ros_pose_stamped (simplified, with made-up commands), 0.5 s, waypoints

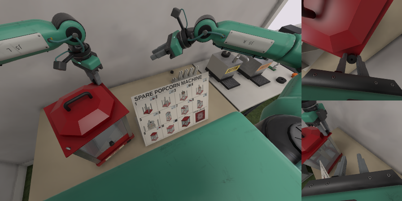R 544 -237 370, 47 67 -57, 82 -58 0, 30. L 566 36 303, 0 0 -100, 82 57 0, 26. Base. Head -24 54. Camera 122 -31 674, 54 -24 -81, -41 -91 0
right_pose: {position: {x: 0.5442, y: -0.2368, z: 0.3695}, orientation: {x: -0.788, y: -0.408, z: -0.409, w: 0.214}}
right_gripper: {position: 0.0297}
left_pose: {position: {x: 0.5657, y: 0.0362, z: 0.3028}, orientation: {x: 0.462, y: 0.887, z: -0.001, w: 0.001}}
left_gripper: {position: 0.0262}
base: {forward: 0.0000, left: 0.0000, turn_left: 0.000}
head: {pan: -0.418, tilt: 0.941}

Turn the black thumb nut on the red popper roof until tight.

right_pose: {position: {x: 0.5442, y: -0.2370, z: 0.3695}, orientation: {x: -0.788, y: -0.408, z: -0.409, w: 0.214}}
left_pose: {position: {x: 0.5646, y: 0.0365, z: 0.3017}, orientation: {x: 0.203, y: 0.979, z: 0.000, w: -0.001}}
left_gripper: {position: 0.0412}
base: {forward: 0.0000, left: 0.0002, turn_left: 0.000}
